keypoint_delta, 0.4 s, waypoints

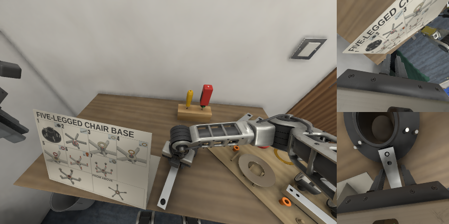R 35 505 178, -1 100 -1, 93 0 -38, 44. L -360 229 149, 1 100 0, 46 0 -89, 14. Base. Head 0 46. Camera 529, 0 72 69, 100 0 0

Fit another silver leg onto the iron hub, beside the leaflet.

R500486500504500498496500501 L500500500 B500500500
